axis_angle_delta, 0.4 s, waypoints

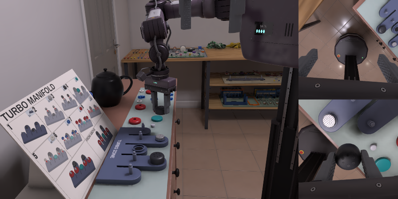R 363 -270 112, 0 0 -100, 25 -97 0, 45. L 505 86 436, 0 0 -100, 0 -100 0, 110. Camera 861 425 475, -51 -79 -35, -83 56 -5

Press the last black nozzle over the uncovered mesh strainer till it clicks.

right position: 4.5 5.2 -0.1; rotation: 0.29 -0.92 0.25 0.3; gripper: 3.5
left position: 0.0 0.0 0.0; rotation: -0.28 0.08 0.96 0.1
